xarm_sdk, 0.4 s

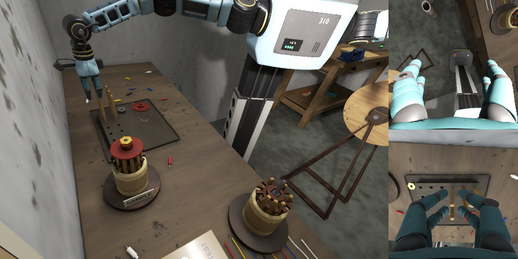R 160 -760 1002, 0 0 -100, -88 -48 0, 18, tips 19 -17 131, 19 17 131, -19 17 131, -19 -17 131. L 421 150 1259, 0 0 -100, 0 -100 0, 112, tips 19 66 131, 19 -66 131, -19 -66 131, -19 66 131. Base. Camera 819 -469 1390, -76 13 -63, 7 99 11
right.set_servo_cartesian([159.6, -759.6, 1001.6, -180.0, -0.1, -61.2])
right.set_gripper_position(137)
right.move_thumb(18.6, -17.1, 131.0)
right.move_index(18.6, 17.1, 131.2)
right.move_middle(-18.6, 17.2, 130.9)
right.move_ring(-18.6, -16.8, 130.8)
left.set_servo_cartesian([421.2, 150.1, 1258.6, 179.9, -0.3, 0.0])
left.set_gripper_position(850)
left.move_thumb(18.6, 66.1, 131.0)
left.move_index(18.6, -66.1, 131.0)
left.move_middle(-18.6, -66.1, 131.0)
left.move_ring(-18.6, 66.1, 131.0)
base.move(0.0, 0.0, 0.0)

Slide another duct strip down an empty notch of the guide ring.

right.set_servo_cartesian([161.3, -758.2, 1002.2, -180.0, -0.1, -61.2])
right.set_gripper_position(138)
right.move_thumb(18.6, -17.2, 131.0)
right.move_index(18.6, 17.2, 131.2)
right.move_middle(-18.6, 17.5, 130.8)
right.move_ring(-18.6, -16.9, 130.8)
left.set_servo_cartesian([421.2, 149.8, 1258.6, 179.9, -0.3, 0.0])
